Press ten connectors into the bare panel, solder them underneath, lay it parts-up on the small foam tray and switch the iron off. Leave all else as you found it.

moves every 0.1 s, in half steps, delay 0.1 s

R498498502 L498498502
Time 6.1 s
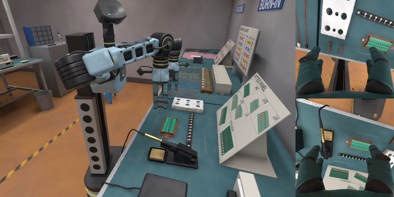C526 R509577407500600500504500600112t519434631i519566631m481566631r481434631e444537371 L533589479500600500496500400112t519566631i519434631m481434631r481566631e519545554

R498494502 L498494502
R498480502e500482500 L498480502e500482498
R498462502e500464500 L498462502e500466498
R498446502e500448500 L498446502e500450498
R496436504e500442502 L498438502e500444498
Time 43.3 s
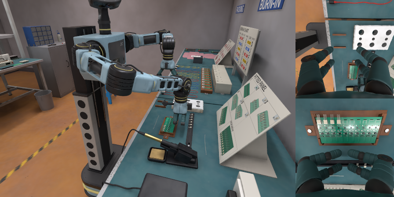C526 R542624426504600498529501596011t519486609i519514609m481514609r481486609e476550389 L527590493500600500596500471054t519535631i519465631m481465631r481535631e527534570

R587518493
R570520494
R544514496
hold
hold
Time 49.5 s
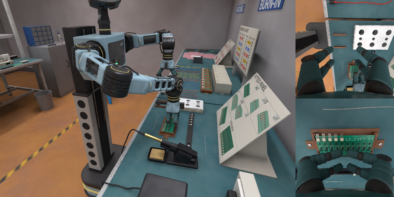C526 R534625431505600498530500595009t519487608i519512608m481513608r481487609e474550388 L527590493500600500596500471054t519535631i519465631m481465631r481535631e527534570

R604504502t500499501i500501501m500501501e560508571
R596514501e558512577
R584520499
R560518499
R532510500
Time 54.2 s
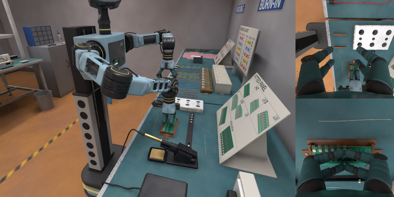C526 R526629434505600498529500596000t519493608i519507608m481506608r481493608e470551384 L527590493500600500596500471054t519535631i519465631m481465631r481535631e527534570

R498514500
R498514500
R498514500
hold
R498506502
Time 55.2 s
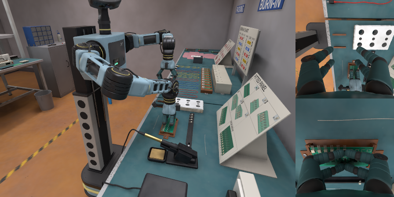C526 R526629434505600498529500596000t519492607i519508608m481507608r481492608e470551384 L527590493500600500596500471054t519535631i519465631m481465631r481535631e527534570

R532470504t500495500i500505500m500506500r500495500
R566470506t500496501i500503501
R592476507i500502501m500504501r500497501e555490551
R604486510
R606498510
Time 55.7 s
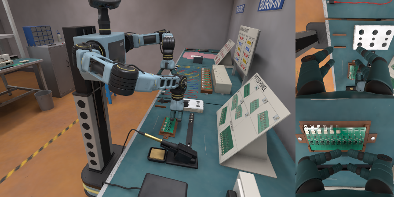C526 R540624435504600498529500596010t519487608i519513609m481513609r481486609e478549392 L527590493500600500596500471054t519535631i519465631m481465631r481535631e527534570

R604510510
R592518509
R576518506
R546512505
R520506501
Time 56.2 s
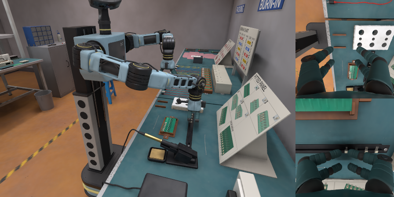C526 R559627437504600499529500596011t519486608i519513609m481514609r481486609e488553408 L527590493500600500596500471054t519535631i519465631m481465631r481535631e527534570

R504502500
hold
hold
R498508500
R498518498
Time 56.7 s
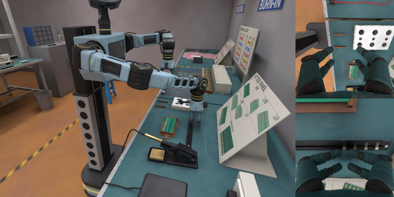C526 R560628437505600498529500596011t519486608i519513609m481514609r481486609e488554409 L527590493500600500596500471054t519535631i519465631m481465631r481535631e527534570

R498520498
R498514500
R498506500
hold
hold
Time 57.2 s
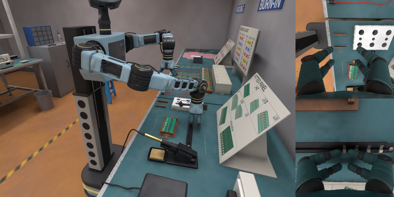C526 R560631437505600498529500596011t519486608i519513609m481514609r481486609e488555410 L527590493500600500596500471054t519535631i519465631m481465631r481535631e527534570

Rt500504501i500495501m500495500r500505500
hold
Rt500505501m500495500r500505500
Rt500505500i500495500m500495500r500505500
Rt500505500i500495500m500495500r500505500
Rt500500499i500499499m500499499r500501499
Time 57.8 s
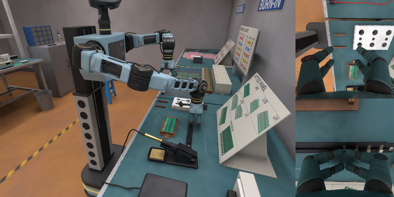C526 R560631436505600498529500596000t519493610i519508610m481507610r481493609e488555410 L527590493500600500596500471054t519535631i519465631m481465631r481535631e527534570

Rt500501498i500497497m500498497r500502497
Rm500498497r500502497
Rt500503498i500496497m500496497r500503497
hold
R498496500
R498488500t500502499i500496498r500503499
R480478501
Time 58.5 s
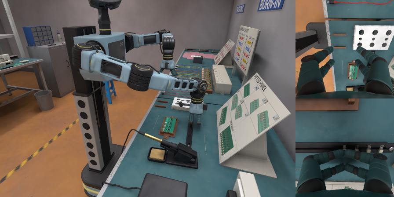C526 R560631437505600498529500596000t519493608i519507608m481506608r481494608e488555410 L527590493500600500596500471054t519535631i519465631m481465631r481535631e527534570

R448472501
R418470501e460474422
R398472502e454472419
R390482502
R388496504
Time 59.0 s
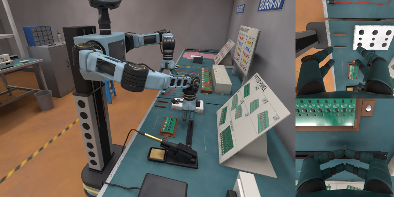C526 R546625437507600498529500596000t519493609i519507609m481506608r481494608e480550395 L527590493500600500596500471054t519535631i519465631m481465631r481535631e527534570

R396508504502502502500
R408514503
R432516502
R462516502
R484512501
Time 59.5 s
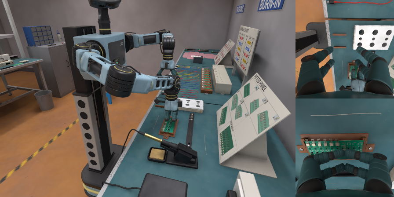C526 R527627437506600498530500595000t519493609i519507609m481506608r481494608e472551386 L527590493500600500596500471054t519535631i519465631m481465631r481535631e527534570

hold
hold
hold
R500502500
R504506500498498502500
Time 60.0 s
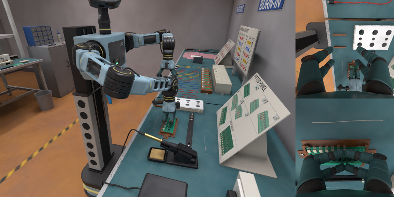C526 R526628437505600499530500595000t519493609i519507609m481506608r481494608e471551386 L527590493500600500596500471054t519535631i519465631m481465631r481535631e527534570

R504510500
R502510500
R498512500
R498514502
R498516502
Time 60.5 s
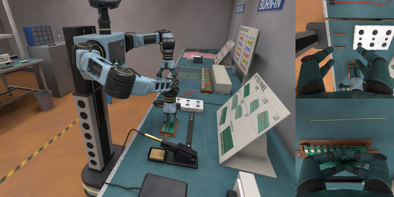C526 R527630437505600498529501596000t519493608i519507608m481506608r481494608e472552387 L527590493500600500596500471054t519535631i519465631m481465631r481535631e527534570

R498514500
R498506500
R498500500t500502501i500497499m500498499r500502499e500494498
R498498500t500501501i500499500m500499500r500501500
R498496500t500499500i500501500m500501500r500499500
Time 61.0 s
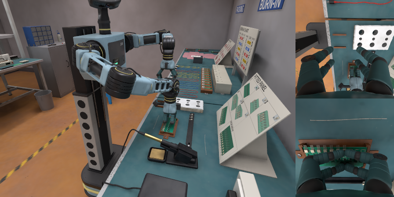C526 R527630437504600498529501596000t519493608i519507609m481506608r481494608e473551387 L527590493500600500596500471054t519535631i519465631m481465631r481535631e527535570

R498486502t500496500i500503500m500503500r500497500
R504476502t500494499i500505499m500505499r500495499
R532470508t500496500i500505500m500506500r500494500
R565472512t500497501i500504500
R593478517i500503501
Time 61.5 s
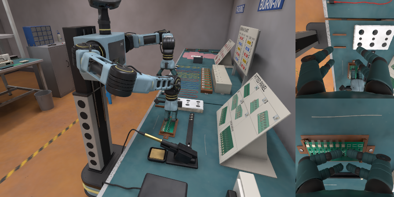C526 R532626438504600498529501596008t519487608i519512608m481512608r481488608e475550389 L527590493500600500596500471054t519535631i519465631m481465631r481535631e527534570

R605484518
R609498520t500499501
R605510518
R595518517500500496500
R579520514
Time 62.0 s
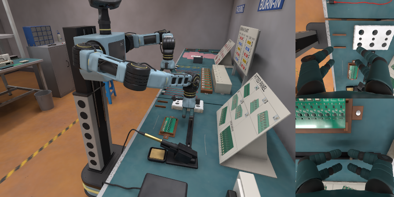C526 R555626442503600498529501596011t519486609i519514609m481513609r481487609e488553407 L527590493500600500596500471054t519535631i519465631m481465631r481535631e527534570

R550514509
hold
hold
hold
hold
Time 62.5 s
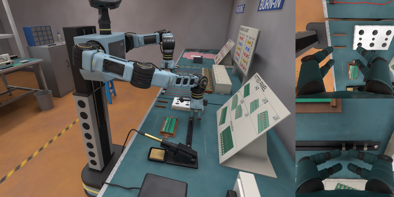C526 R562628443505600498529500596011t519486609i519514609m481513609r481486609e490555415 L527590493500600500596500471054t519535631i519465631m481465631r481535631e527534570

hold
hold
R498506500
R498514498500502500500
R498516498
R496514500
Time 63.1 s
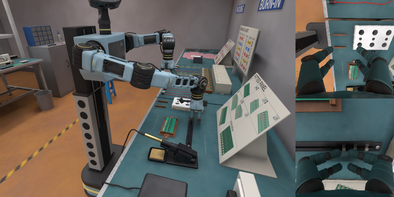C526 R562630443505600498530501595011t519486609i519514609m481513609r481486609e490556416 L527590493500600500596500471054t519535631i519465631m481465631r481535631e527534570

hold
R496502500
hold
Rt500505500i500495500m500495500r500505500
hold
Rt500505500i500495500
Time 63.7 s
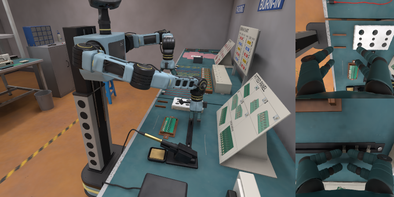C526 R562631443505600498530501595005t519490609i519511609m481510609r481489609e490556416 L527590493500600500596500471054t519535631i519465631m481465631r481535631e527534570

Rt500505500i500495500m500495500r500505500
Rt500505500i500495500m500495500r500505500
Rt500500499i500499500m500499500r500501500
Rt500501498i500497497m500499498r500501498
Rt500501498i500496496m500498497r500502497
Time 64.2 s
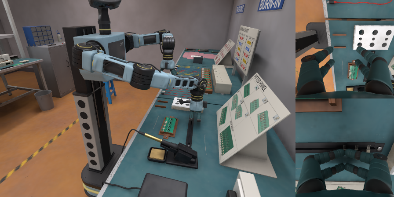C526 R562630443505600498530500595000t519493609i519508609m481507609r481493609e490556416 L527590493500600500596500471054t519535631i519465631m481465631r481535631e527534570

Ri500497497
R498500500t500502499i500497498m500497498r500503498
R498498500
R498492500e502490502
R492484500
R464474498
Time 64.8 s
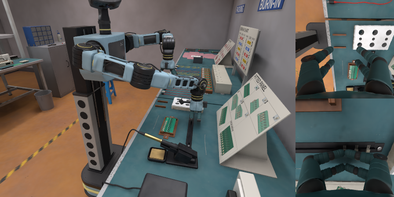C526 R562630443505600498530500595000t519493608i519507608m481506608r481494608e490555415 L527590493500600500596500471054t519535631i519465631m481465631r481535631e527534570

R430470494
R402470493
R390476492
R386488492e450484421
R388502494e452488433
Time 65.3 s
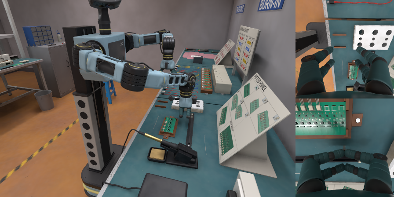C526 R543624442506600498530500595000t519493608i519507608m481506608r481494608e481550396 L527590493500600500596500471054t519535631i519465631m481465631r481535631e527534570

R400512494
R416516495
R446516497
R472514498
hold
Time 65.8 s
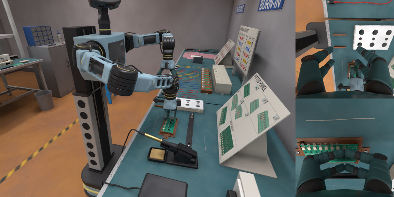C526 R527627441506600498530500595000t519493608i519507608m481506608r481494608e474550388 L527590493500600500596500471054t519535631i519465631m481465631r481535631e527535570

R496504500
hold
hold
hold
R502502500
R504506500
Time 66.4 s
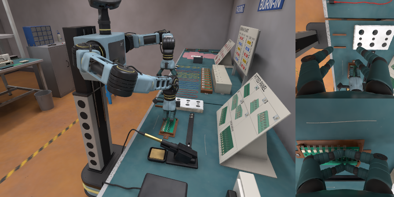C526 R527628440505600498530500595000t519493608i519507608m481506608r481494608e474551388 L527590493500600500596500471054t519535631i519465631m481465631r481535631e527535570

R502510500
R500512500
R498514502502500498500
R498514502
R498514502
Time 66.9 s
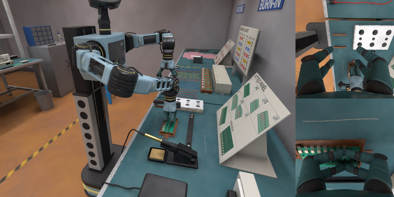C526 R527630440505600499530500595000t519493607i519507608m481506608r481494608e474552388 L527590493500600500596500471054t519535631i519465631m481465631r481535631e527534570

hold
R498506502
R498500502i500498500m500498499r500502499
R498498502t500501500i500499500m500499500r500501500
R498496502t500499500i500501500m500501500r500499500
